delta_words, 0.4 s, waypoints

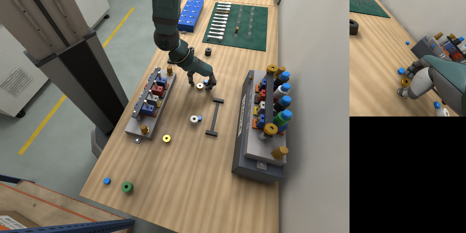R 75 508 441, 0 100 0, 98 0 -18, 41, tips 15 19 124, 21 75 125, 4 75 125. Base. Camera 524, -4 86 50, 100 5 0

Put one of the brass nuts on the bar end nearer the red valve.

R right 0 close 10t500505500i500496500m500494500 B500500500
